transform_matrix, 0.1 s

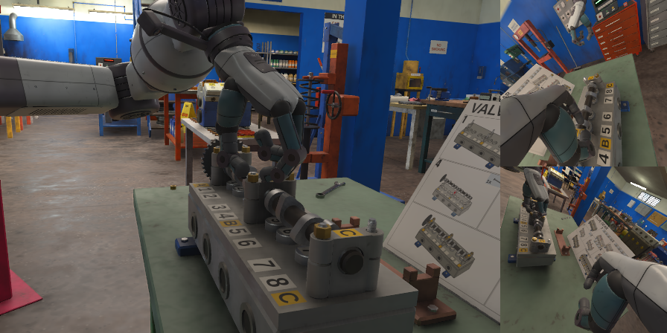R 665 -416 221, -1 0 -100, 70 72 0, 10, tips 24 37 133, 26 80 135, 9 54 92. L 593 1 164, -1 1 -100, -57 82 1, 7, tips 29 -37 135, 27 -75 135, 9 -54 92. Base. Camera 418 -470 297, 32 92 -23, 95 -32 4
right matrix: -0.718 0.696 -0.009 0.665 0.696 0.718 0.003 -0.416 0.008 -0.004 -1.000 0.221; gripper: 0.010; thumb: 0.024 0.037 0.133; index: 0.026 0.080 0.135; middle: 0.009 0.054 0.092
left matrix: -0.822 -0.570 -0.007 0.593 -0.570 0.822 0.006 0.001 0.003 0.009 -1.000 0.164; gripper: 0.007; thumb: 0.029 -0.037 0.135; index: 0.027 -0.075 0.135; middle: 0.009 -0.054 0.092
base: 0.000 0.000 0.000

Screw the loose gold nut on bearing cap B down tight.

right matrix: -0.719 0.695 -0.010 0.667 0.695 0.719 0.002 -0.415 0.008 -0.006 -1.000 0.221
left matrix: -0.821 -0.571 -0.006 0.601 -0.571 0.821 0.003 0.012 0.003 0.006 -1.000 0.163; gripper: 0.003; thumb: 0.024 -0.042 0.133; index: 0.026 -0.076 0.135
